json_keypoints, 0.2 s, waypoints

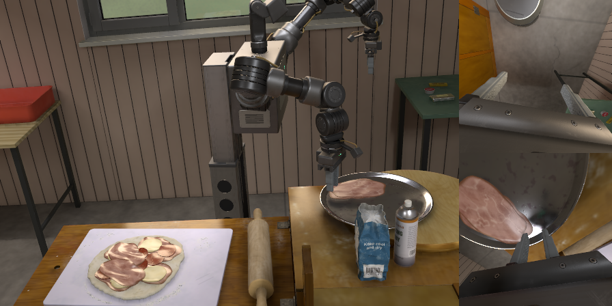R 339 -536 191, 0 0 -100, -35 -94 0, 27. L 478 297 308, 0 0 -100, 0 100 0, 110. Base. Camera 379 -1933 978, -22 88 -43, 98 20 -9
{"right": {"points": [339.4, -536.6, 311.1, 347.4, -514.0, 191.2, 331.2, -558.0, 191.0]}, "left": {"points": [478.1, 296.8, 428.0, 478.2, 361.8, 308.0, 478.2, 231.8, 308.0]}, "base": [0.0, 0.0, 0.000]}

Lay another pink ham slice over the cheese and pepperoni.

{"right": {"points": [369.4, -519.8, 288.3, 379.0, -493.9, 169.2, 362.9, -537.9, 167.5]}, "left": {"points": [478.8, 296.3, 427.9, 478.7, 361.2, 307.9, 478.8, 231.2, 308.0]}, "base": [-0.4, 0.2, 0.001]}
